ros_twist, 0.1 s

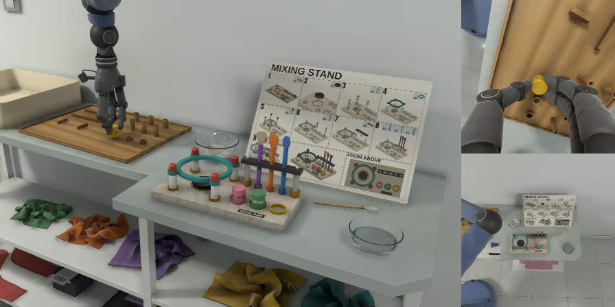R 717 38 53, 1 1 -100, 77 64 1, 21, tips 0 -22 176, 15 21 178, -15 22 178. Base. Camera 134 -1137 518, 62 68 -40, 75 -66 3

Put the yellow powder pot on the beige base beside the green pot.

twist: {linear: {x: -0.034, y: -0.206, z: 0.049}, angular: {x: 0.00, y: -0.02, z: -0.09}}
gripper: {position: 0.006}
thumb: {thumb_x: 0.000, thumb_y: 0.000, thumb_z: 0.000}
index: {index_x: 0.000, index_y: 0.000, index_z: 0.000}
middle: {middle_x: 0.000, middle_y: 0.000, middle_z: 0.000}
cmd_vel: {linear: {x: 0.000, y: 0.000}, angular: {z: 0.00}}
